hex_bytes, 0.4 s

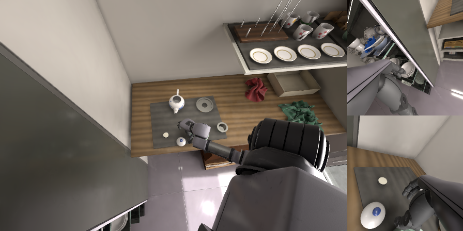R 70 880 328, 0 100 0, -66 0 75, 53, tips 15 12 124, 24 80 126, 5 81 126, -11 40 66, -27 38 60. L -116 878 -320, 8 100 -4, 86 -9 -51, 96, tips 15 12 123, 26 -105 124, 5 -106 125, -16 -106 122, -40 -102 103. Base. Head -60 63. Camera 988, 0 89 45, 100 0 0

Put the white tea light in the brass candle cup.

A6AA2F86B7EA8094C0716800800800800800800800800800800800800800800800800800800800800800000800800800800800800800800800800800800800800800800800800800800
